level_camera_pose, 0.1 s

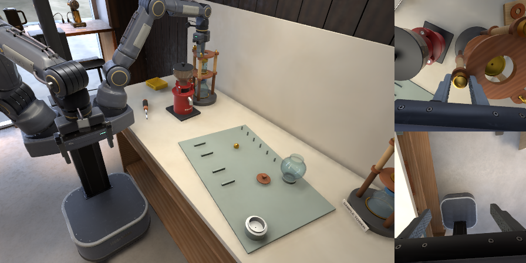R -292 463 511, 0 100 0, -80 0 -60, 110. L 38 451 1344, 0 100 0, 52 0 85, 33. Base. Camera 781, 2 60 80, 100 -4 0
R427616378500600500420500440110 L509613586500600500552500585033 B500500500

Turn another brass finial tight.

L509613586500600500527500596033
